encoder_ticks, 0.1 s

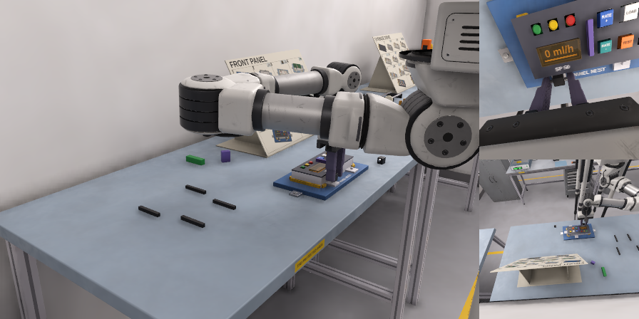R joints -27 92 87 136 87 91 71, 492 -218 41, 0 0 -100, 0 -100 0, 29. Torso joints 613. Base. Camera 101 680 416, 56 -76 -34, -80 -60 0
1737,3096,3038,3598,3033,3079,2858,29,613,0,0,2048

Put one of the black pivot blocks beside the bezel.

1734,3093,3043,3598,3036,3077,2862,1,612,0,0,2048
